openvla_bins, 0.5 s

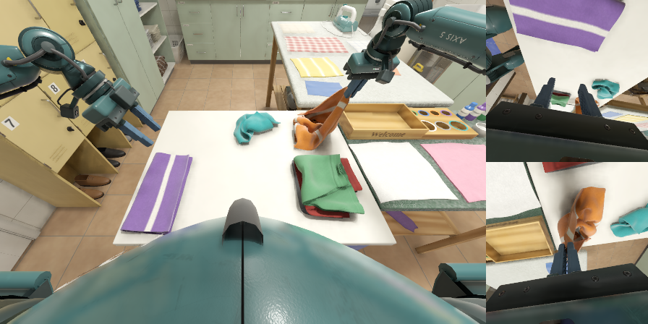R 338 -217 559, 0 40 92, -100 7 -2, 4. L -230 -70 443, 48 56 68, 4 -78 62, 45. Base. Head 0 52. Camera 1335, 0 -62 -78

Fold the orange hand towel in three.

110 79 77 162 123 118 0 128 128 128 128 128 128 105 128 128 128 128 128
